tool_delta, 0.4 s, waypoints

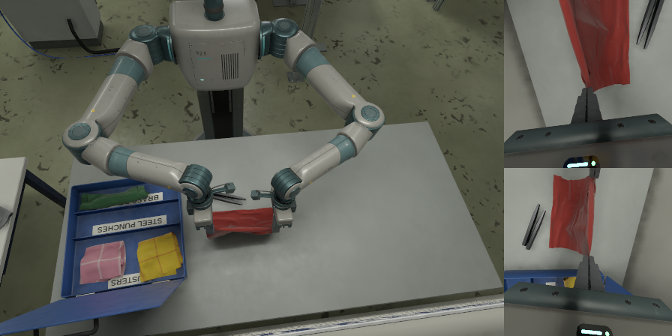R -98 979 274, 7 97 -21, 11 -22 -97, 2. L 121 1048 299, -3 98 -22, -11 22 97, 2. Base. Camera 2045, 3 89 45, 100 -4 0

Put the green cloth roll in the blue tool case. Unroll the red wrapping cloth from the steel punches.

R496546573487500499498 L496454570512500501498 B500500500
